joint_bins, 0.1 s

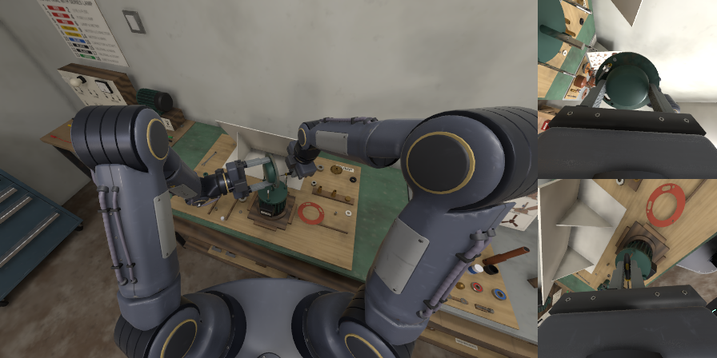R joints -41 29 -28 102 -4 40 88, 495 -87 264, 27 13 -95, -90 -32 -30, 11. L joints -23 42 -33 121 107 84 -51, 459 4 308, 34 -94 -1, 30 10 95, 75. Torso joints 564. Base. Head 0 52. Camera 50 -2 791, 62 0 -79, 0 -100 0

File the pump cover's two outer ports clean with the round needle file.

126 130 128 127 128 128 131 0 127 128 128 127 127 128 122 151 128 128 128 128 128 128
